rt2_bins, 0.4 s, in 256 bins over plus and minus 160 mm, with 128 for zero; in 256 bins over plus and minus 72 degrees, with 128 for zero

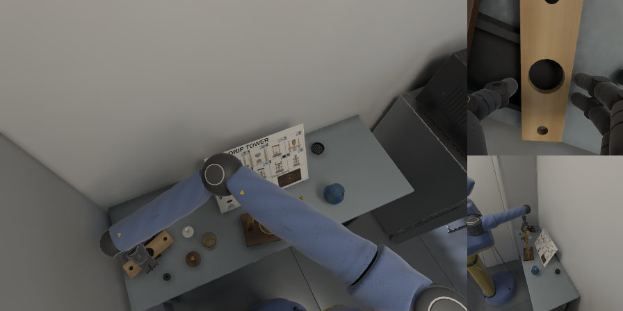R 707 300 36, 0 0 -100, -99 -15 0, 75, tips 0 -50 177, 15 48 178, -15 48 178. Base. Camera 322 87 1342, 39 -25 -89, -56 -83 -1

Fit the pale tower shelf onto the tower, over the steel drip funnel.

0 128 128 128 128 128 128 155 128 133 128 128 123 128 128 123 128 128 128 128
